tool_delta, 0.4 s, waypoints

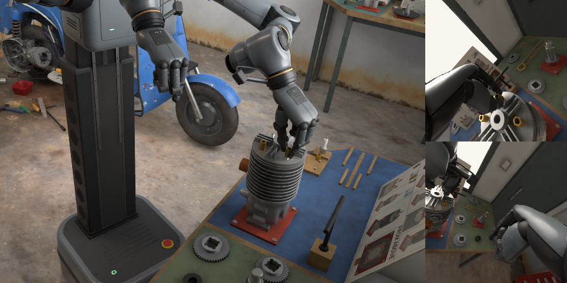R -45 411 779, 7 99 -11, 53 -13 -84, 0, tips 24 44 81, 23 47 124, 6 44 75, -13 41 67. L 212 511 769, 4 100 0, -69 3 73, 1, tips 16 -34 124, 24 -57 125, 6 -45 63, -14 -43 56. Base. Camera 755, 5 55 83, 100 -9 0

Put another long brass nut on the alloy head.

R501500500t499500499i500499500m500499500r500500500 L502499501500500593500t503488497i499510496m500500500r500500500 B500500500
